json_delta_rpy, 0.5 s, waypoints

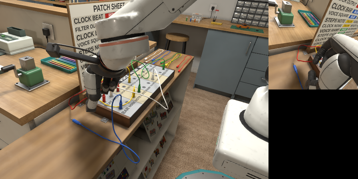R 557 248 99, 20 9 -98, 65 -75 6, 9, tips 24 45 154, 25 89 156, 9 62 106, -14 57 94, -30 55 85. Base. Camera 234 579 421, 40 -76 -51, -87 -50 6

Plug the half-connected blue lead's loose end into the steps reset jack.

{"arm": {"position": {"x": 9.2, "y": 15.3, "z": -4.3}, "rotation": {"roll": 7.2, "pitch": -4.4, "yaw": -32.4}, "thumb": {"thumb_x": 0.0, "thumb_y": 0.3, "thumb_z": 0.2}, "index": {"index_x": -0.1, "index_y": -1.1, "index_z": 0.5}, "middle": {"middle_x": -0.1, "middle_y": 0.2, "middle_z": 0.3}, "ring": {"ring_x": -0.1, "ring_y": -0.1, "ring_z": -0.1}, "little": {"little_x": -0.1, "little_y": 0.5, "little_z": -0.3}}}
